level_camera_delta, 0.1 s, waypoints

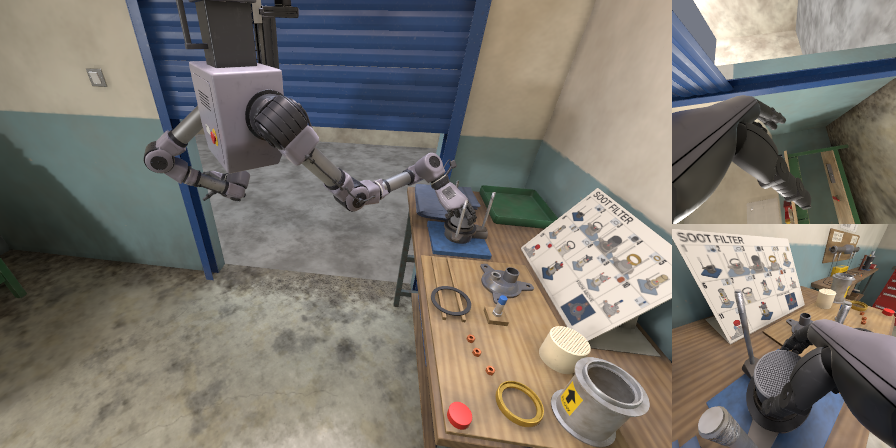R 472 574 958, 49 86 15, 29 -1 -96, 72, tips 16 4 125, 24 90 125, 5 92 125, -12 43 56, -28 40 51. L -596 654 1275, -85 49 -21, 33 16 -93, 96, tips 15 12 123, 26 -105 124, 5 -106 125, -16 -106 122, -40 -102 103. Base. Camera 1543, 1 54 84, 100 -1 0

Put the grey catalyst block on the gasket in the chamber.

R502506502500500500485t502522499i499489500m500488499r500499500l500499501 L500500500t500500500 B500500500
